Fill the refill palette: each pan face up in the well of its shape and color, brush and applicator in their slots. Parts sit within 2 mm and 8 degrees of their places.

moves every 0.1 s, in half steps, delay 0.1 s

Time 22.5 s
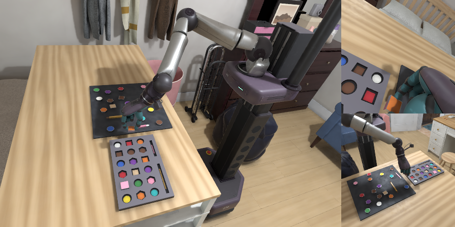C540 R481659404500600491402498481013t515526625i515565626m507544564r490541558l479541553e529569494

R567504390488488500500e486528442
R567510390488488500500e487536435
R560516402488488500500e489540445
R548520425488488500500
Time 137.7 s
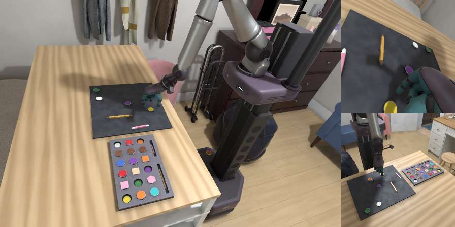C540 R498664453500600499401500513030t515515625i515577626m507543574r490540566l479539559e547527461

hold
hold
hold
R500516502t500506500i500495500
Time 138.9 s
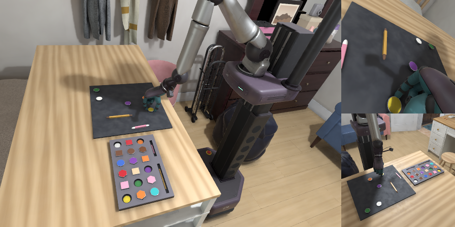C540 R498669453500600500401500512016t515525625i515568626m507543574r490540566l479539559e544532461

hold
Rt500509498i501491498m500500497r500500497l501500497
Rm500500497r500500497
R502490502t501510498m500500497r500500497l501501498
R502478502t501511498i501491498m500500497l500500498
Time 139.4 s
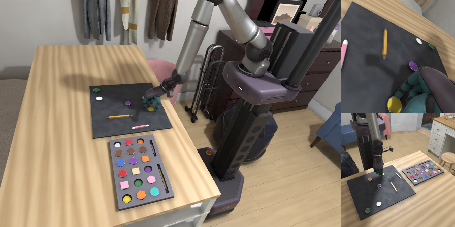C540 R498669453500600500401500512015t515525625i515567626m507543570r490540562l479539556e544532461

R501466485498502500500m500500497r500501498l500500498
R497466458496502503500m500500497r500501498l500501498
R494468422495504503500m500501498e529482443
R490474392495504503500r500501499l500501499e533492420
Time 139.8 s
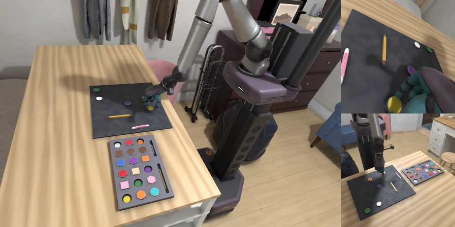C540 R498664449499600499401499513014t515526625i515567626m507544566r490541559l479541553e547528459

R489478376495504503500
R489482367495504503500
R489484366495504503500t500510498m500500499r500501499
R489488366495504503500
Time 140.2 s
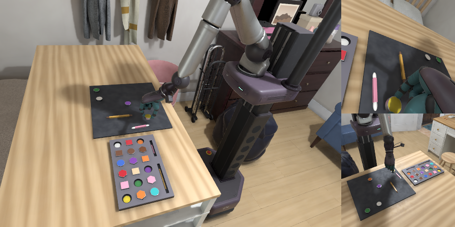C540 R496661428498600496401498516015t515526625i515567626m507544565r490541558l478541553e553527444

R489490366495504503500
R489492367495504503500
R487494368493504504500
R487496368493504504500
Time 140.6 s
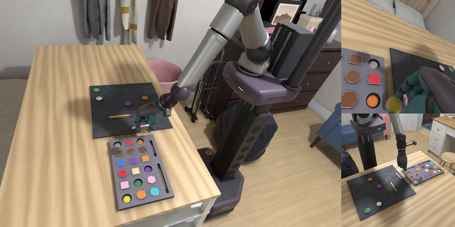C540 R494659407496600493402497518015t515526625i515567626m507544564r490542558l478541553e560531428

R489498367492504502500
R489500367492504502500
R489500367495506503500
R487500368495506503500
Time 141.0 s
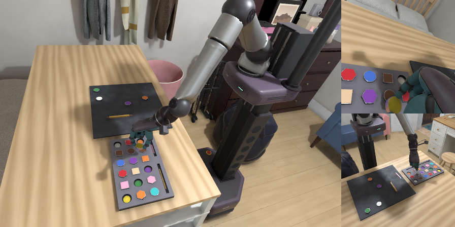C540 R491659380494599489402497521015t515526625i515567626m507544564r490542558l478541553e559537423

R489502367493504504500
R487506368493504504500
R489508367493504504500
R487512368493504504500
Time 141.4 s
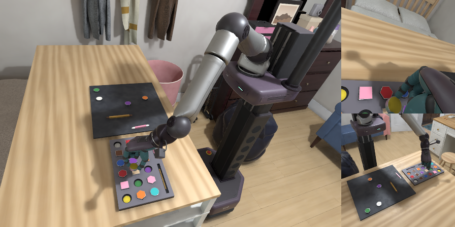C540 R488660357492599486403496524015t515526625i515567626m507544564r490542558l478541553e556549416

R490514384493504504500
R492514410493504504500
R496510442495504503500
R498504472
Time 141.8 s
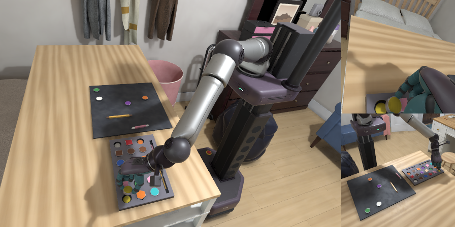C540 R486663337490598483404495526015t515526625i515567626m507544564r490542558l478541553e557567409

hold
hold
R500498502498500500500
hold
hold
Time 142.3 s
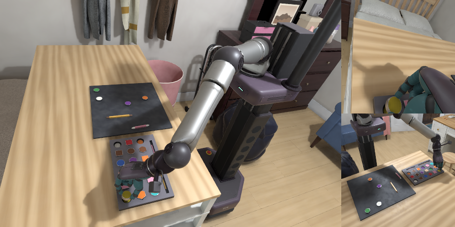C540 R486663334490598482404495527015t515526625i515567626m507544564r490542558l478541553e558572407

R500506502
R500514502
R502520502
R503518504
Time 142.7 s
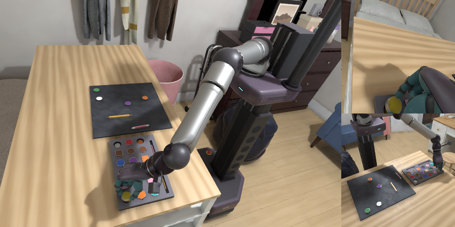C540 R486665334490598482404495527015t515526625i515567626m507544564r490542558l478541553e558573407

R503512505
R504504507
R504500507
R504500509
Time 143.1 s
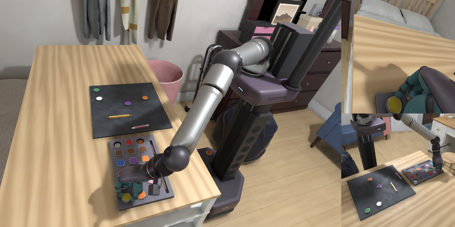C540 R486667334490598481404495527015t515526625i515567626m507544564r490542558l478541553e558575407

hold
hold
hold
Rt500507498i501493498
R502500502502500500500t500503500i500497500
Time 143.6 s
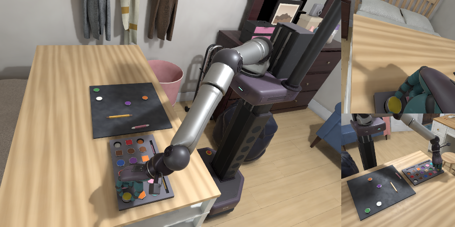C540 R487667335490598481404495527015t515526625i515567626m507544564r490542558l478541553e557574407

R502498502t500499500i500501500
R502496502502500500500t500497500i500503500
R502488502t500494500i501504500
R502478508t499488499i500511499m500499505r500498503l500498502e505482497
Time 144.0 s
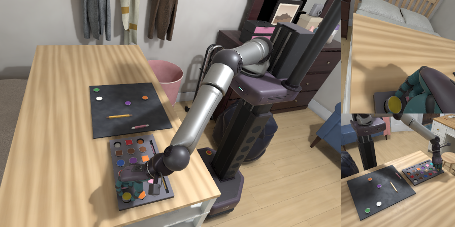C540 R487667335490598483404495527017t516525625i515570626m507544564r490542558l478541553e557575407

R496472531502500500500i500508499m500499507r500497504l500499504
R492472563504498499500t500496500i500504500m499499507r500499506
R485476597504498497500m499500505l500500503
R483478618504498497500r500501503
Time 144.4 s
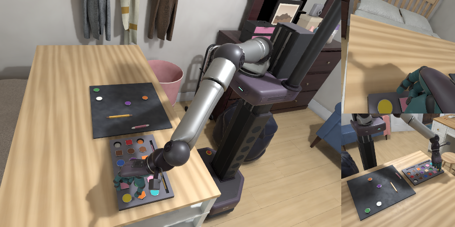C540 R486664339490598484404495527032t515514624i515578625m507543571r490540562l478540556e557568408

R482484630505500497500t500501500r500500502l500500502
R484486632505500497500m500500501
R483490634505498497500e488436549
R483490634505498497500l501499501e491442547
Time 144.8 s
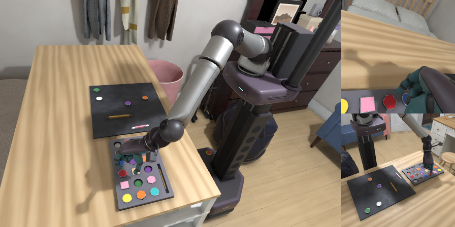C540 R483661357492599486404496526030t515516625i515578626m506543573r490540565l478540558e553553417

R483492634505498497500e491448547
R483494634505500497500e489454547
R482496632505500497500e489462547
R483496634505500497500e491466545
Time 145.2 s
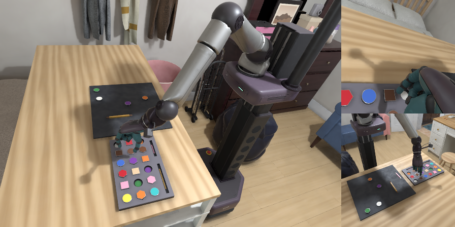C540 R480660383493599489403496525030t515516625i515578626m506543574r490540566l479539559e552543425

R483498634505498497500e490470543
R483498634505498497500e490474541
R482500632
R482500632505500497500
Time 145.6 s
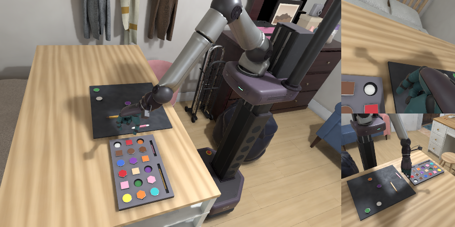C540 R476660406495600492403497524030t515516625i515578626m506543574r490540566l479539559e551538433

R483502634505500497500
R483504634505498497500
R483506634
R482508632504498497500
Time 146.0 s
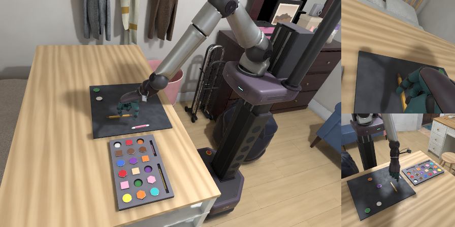C540 R473660428497600495403498523030t515516625i515578626m506543574r490540566l479539559e548535440

R485510634505500497500
R483514628505500497500
R487514607505498497500
R490514582
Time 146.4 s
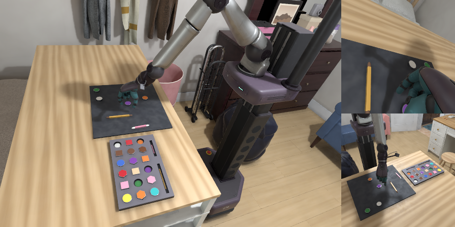C540 R470662451499600498403499523030t515516625i515578626m506543574r490540566l479539559e543535452

R495508546
R499504523502500500500
hold
hold
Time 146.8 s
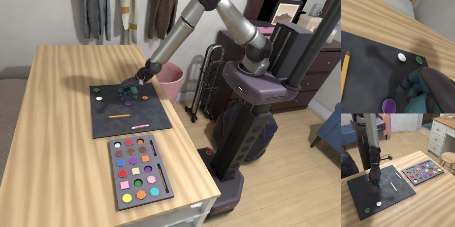C540 R468664461500600500402500522030t515516625i515578626m506543574r490540566l479539559e541536460

R502498500
hold
R502506500t500505500i500494500
R502522500
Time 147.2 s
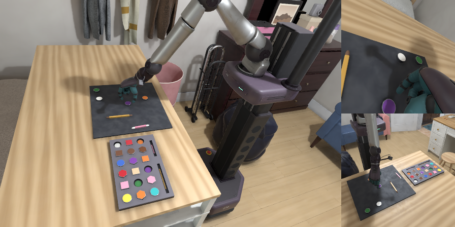C540 R468664461500600500402500522030t515516625i515578626m506543574r490540566l479539559e541536459

R502530500t500505500i500494500
R502526502t500505500i500494500
R502514502t500505500i500493500
Rt500505500i500493500
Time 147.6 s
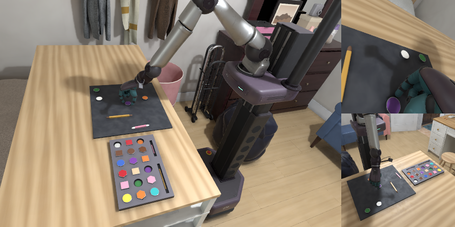C540 R468669461500600500402500522019t515523625i515570626m506543574r490540566l479539559e539539461

Rt500505500i500493500
Rt500503499i500495499
Rt501506498i501492497m500500498r500501498l500501498
Rm500500497r500500497l500500497
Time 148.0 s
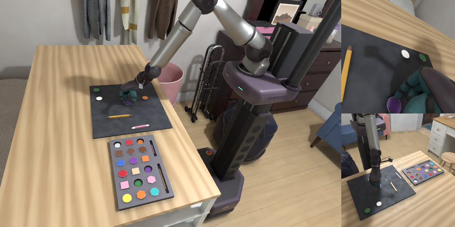C540 R468669461500600500402500522016t515524625i515567626m506543574r490540566l479539559e538540462

Ri501494498m500500497
Rt500506499m500500497r500500497l500500498
hold
Rm500500497r499501498l501501498
hold
Rt500507499m500501498r500501498l500501498
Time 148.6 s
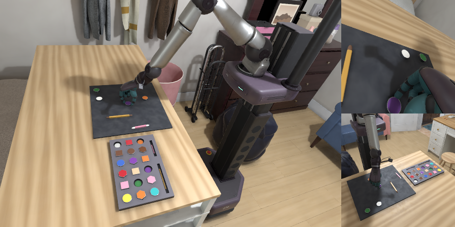C540 R468669461500600500402500522016t515524624i515566625m506543568r490541561l479540555e538540462

hold
hold
R502484500t500508499i500493499m500500499
R505470495t500508498m500500498r499501499l500500499
R513462473498500502500
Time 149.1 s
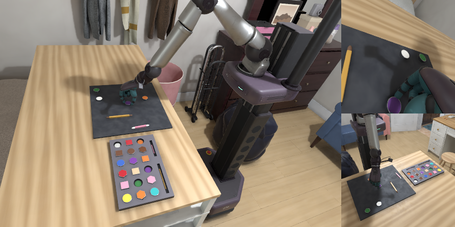C540 R468669461500600500402500522016t515524624i515566625m506544567r490541559l479541553e538540461

R524464446495502503500i501492498r500501499
R532470416495504503500e529476453
R538474396495504503500r500500499e532478438
R543480383495504503500e535484430
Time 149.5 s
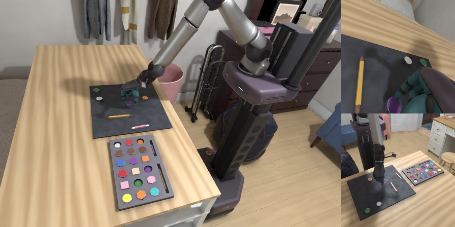C540 R472662451498600498403499523016t515525624i515566626m506544565r490543558l478541553e543534456

R545484381495502503500e535488430
R547490380493504504500e533494434
R547492380493504504500e531498441
R547494380493504504500
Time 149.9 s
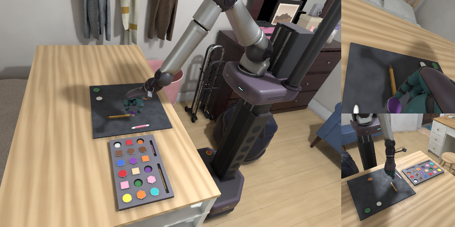C540 R479660430496600494403498525016t515525624i515566626m506544565r490542557l478541552e549532445

R545494381495502503500
R545496381495502503500
R545498381493504504500
R545500379493504504500
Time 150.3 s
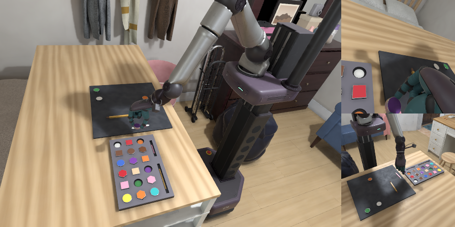C540 R486659409494599491404497527016t515525624i515566626m506544565r490542557l478541552e553532435

R545504381493504504500
R545506381495502503500
R545506381493504504500
R545510381493504504500
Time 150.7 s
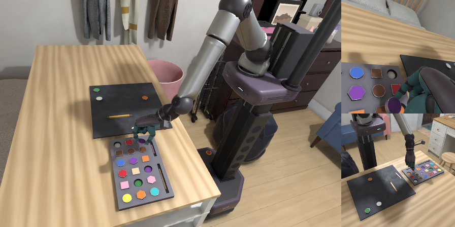C540 R494660387492599487404496529016t515525624i515566626m506544565r490542557l478541552e556536427

R544512385493504504500
R536516405493502504500e518540449
R529516431493502504500
R517510462
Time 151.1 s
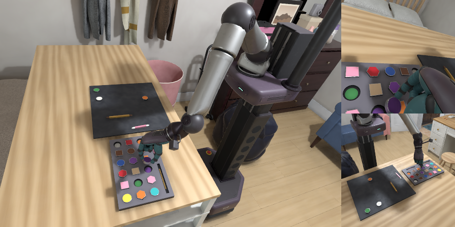C540 R500662368489598483405495531016t515525624i515566626m506544565r490542557l478541552e559542418

hold
hold
hold
R500506502
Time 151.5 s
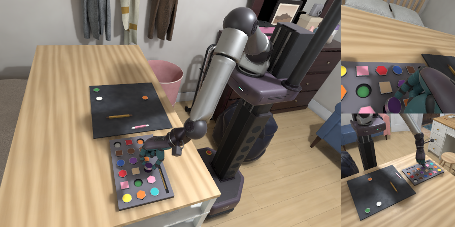C540 R502663364489598482405495532016t515525624i515566626m506544565r490542557l478541552e561545415

R498516502
R498520502
R501518504
R503512505
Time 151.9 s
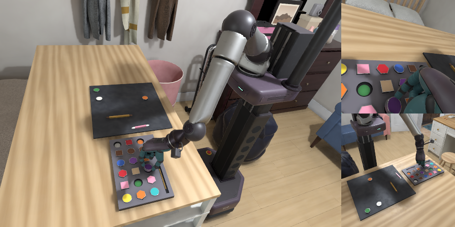C540 R501666364489598482405495532016t515525624i515566626m506544565r490542557l478541552e560547415

hold
R504502507
R504500507
hold
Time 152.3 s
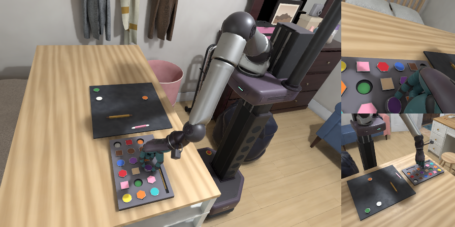C540 R502667365489598482405495532016t515525624i515566626m506544565r490542557l478541552e560548414

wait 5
R501498504
hold
hold
R501498504502500500500t500503499i501496499
Rt500501500i500500501
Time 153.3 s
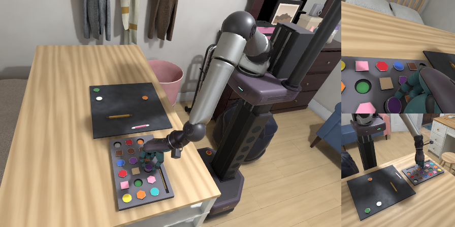C540 R502667365489598482405495532016t515525624i515566626m506544565r490542557l478541552e560547414

R502498502t500498500i500502500
R502496502502500500500t500496500i500504500
R502486502t500490500i500512499m500500502r500500502l500500502
R502478508t500492500i500510499m500501504r500500503l500499504
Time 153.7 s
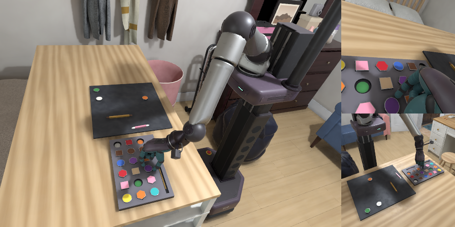C540 R502667365489598483405495532021t515521624i515570626m506544565r490542558l478541552e560547414

R496472531502500500500t500496500m500500506r500500504
R494474560504500497500i500501500m500500506r500500503l500500503
R488476592505498497500t500501500m500499505
R487480615505498497500r500500502l501500502
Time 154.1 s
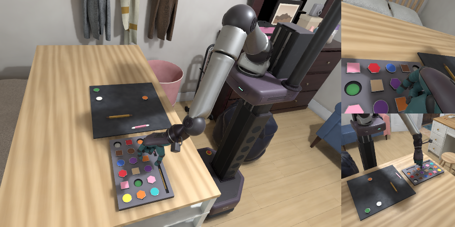C540 R501663371490598485405495532031t515515624i515578625m506544572r490542562l478540557e560543417

R487484625505496497500r500500502e499452543
R488486629505498497500
R488490629505498497500r500499501l500500501
R486492630505498497500r500499501l500499501
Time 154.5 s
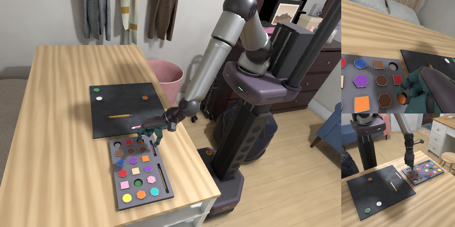C540 R499661392492599488405496530030t515516624i515578625m506543574r490542564l479540558e559535425

R486494630505496497500
R486496630505496497500r500499501
R488496629505498497500
R488498629505498497500r500499501
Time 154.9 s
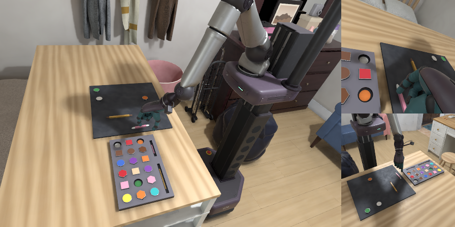C540 R496660412493599490404496528030t515516624i515578625m506543574r490541565l478539559e557530433

R488500629505498497500
R486502631505498497500
R486502630504498497500
R486502630504498497500
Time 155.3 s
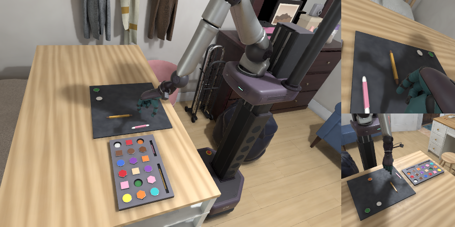C540 R494660434495600494404497527030t515516624i515578625m506543574r490540566l478539559e553527444

R488504629505496497500
R488508629505496497500
R487512627505496497500
R486514623505498497500
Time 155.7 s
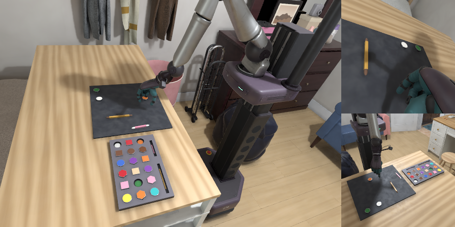C540 R491661459498600497403499524030t515516624i515578625m506543574r490540566l478539559e548526460

R488514602505498497500
R493514577504498497500
R497508544
R500504520
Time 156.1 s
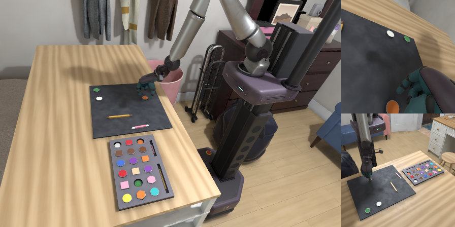C540 R489664476500600499403500523030t515516624i515578625m506543574r490540566l478539559e545528473

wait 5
R502498500
hold
hold
R502516500t500505500i500495500
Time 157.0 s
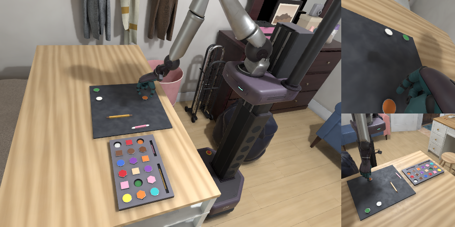C540 R489664477500600500403500523030t515516624i515578625m506543574r490540566l478539559e545529476

R502530500
R502530500i500495500
R502520502t500503500i500495500e487518507
Rt500503500i500495500e493508506
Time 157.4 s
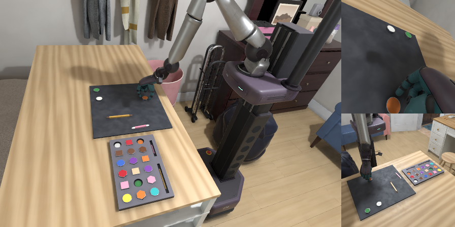C540 R489668477500600500403500523023t515521624i515573625m506543574r490540566l478539559e542532476

Rt500503500i500495500
Rt500504500i500495500
Ri500495500
Rt500501500i500499500
Rt500503500i500495499r500500499
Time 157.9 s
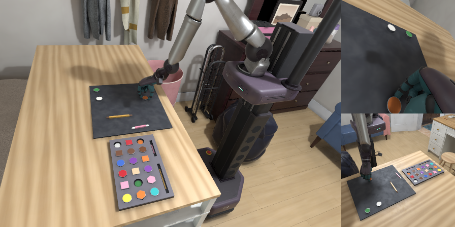C540 R489669477500600500403500523017t515524624i515567626m506543574r490540566l478539559e541533477

Rt501505499i501494498m500500497r500500497l501501498
Rt501507499i501493498
R502492500t500508498i501492498m500500497r500500497l501500497
R502478500m500500497r500500497l500500498
R501466485m500500497r500500497l500500498
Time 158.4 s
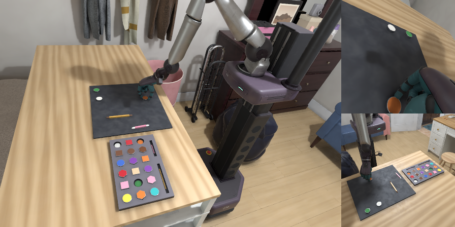C540 R489669477500600500403500523016t515524624i515566625m506544571r490540563l479540557e542533477

R504460460496500503500m500500497r500500497l500500498
R506464427495500503500m500500497l501501498
R504468401493500504500t501507499m500500497r500501498l500501498
R505476385493500504500e521486422
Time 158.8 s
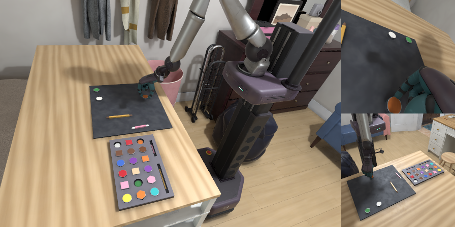C540 R489663471499600498403499523015t515525624i515566625m507544567r490540560l479540554e545528472

R506482378493500504500e520492418
R507486374493500504500t501508499m500501499r500501499l500501499e520498416
R505490374493502504500
R505494373491502504500
